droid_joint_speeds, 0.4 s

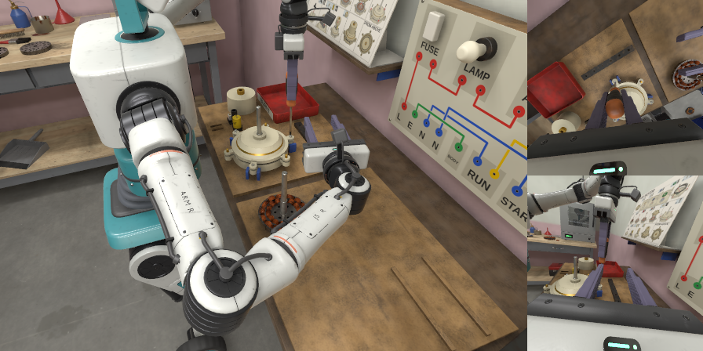R joints 11 80 -24 114 -12 45 -97, 425 -175 209, 28 96 -6, 96 -28 1, 55. L joints 116 11 -97 87 116 -89 52, 423 -8 208, 0 -1 -100, -39 -92 1, 29. Torso joints 361. Base. Camera 68 -761 649, 25 70 -67, 94 -35 -2

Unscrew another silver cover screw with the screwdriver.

[0.00, 0.00, 0.00, 0.00, 0.00, 0.00, 0.00, 0.57, -0.17, 0.02, 0.21, -0.01, -0.17, -0.16, -1.96, 1.00, -0.001, 0.000, 0.000, 0.000]
